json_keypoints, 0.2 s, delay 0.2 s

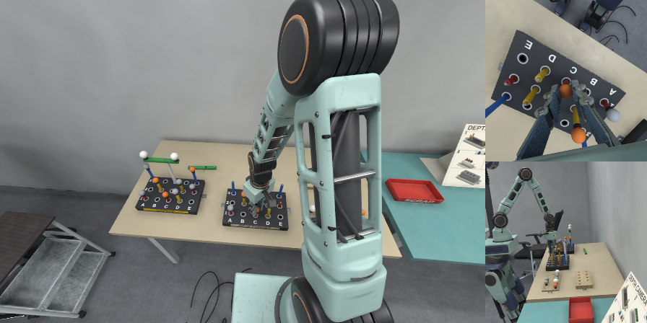R 359 110 88, 0 0 -100, -70 72 0, 22. Base. Camera -1 140 758, 67 5 -74, 7 -100 0
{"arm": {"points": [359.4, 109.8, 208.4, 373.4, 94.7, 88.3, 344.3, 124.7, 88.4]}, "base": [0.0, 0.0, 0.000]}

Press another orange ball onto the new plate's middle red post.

{"arm": {"points": [359.2, 110.5, 204.5, 365.6, 103.1, 84.5, 351.6, 117.5, 84.5]}, "base": [-0.1, 0.2, 0.000]}
